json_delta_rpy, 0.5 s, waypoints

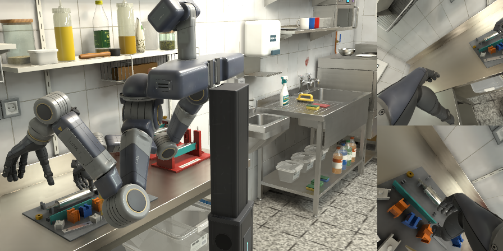R 507 8 112, -5 -16 -99, 99 -13 -3, 38, tips 15 20 124, 21 73 125, 4 73 125, -12 74 122, -28 76 109. L 282 460 363, 0 0 -100, -100 0 0, 96, tips 15 12 123, 21 -106 124, 4 -106 125, -13 -107 122, -28 -104 102. Base. Camera -541 1184 768, 42 -87 -26, -90 -43 -3

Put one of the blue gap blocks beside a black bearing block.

{"right": {"position": {"x": -19.8, "y": 45.4, "z": -29.2}, "rotation": {"roll": -0.1, "pitch": 0.1, "yaw": 0.5}, "grip": 0.39, "thumb": {"thumb_x": 0.1, "thumb_y": -0.1, "thumb_z": 0.0}, "index": {"index_x": 0.0, "index_y": -0.6, "index_z": 0.0}, "middle": {"middle_x": 0.0, "middle_y": -0.1, "middle_z": 0.2}, "ring": {"ring_x": 0.0, "ring_y": -0.1, "ring_z": 0.0}, "little": {"little_x": -0.1, "little_y": 0.4, "little_z": -0.1}}, "left": {"position": {"x": -0.3, "y": -0.3, "z": 0.2}}, "base": {"forward": 0.0, "left": -0.1, "turn_left": 0.0}}
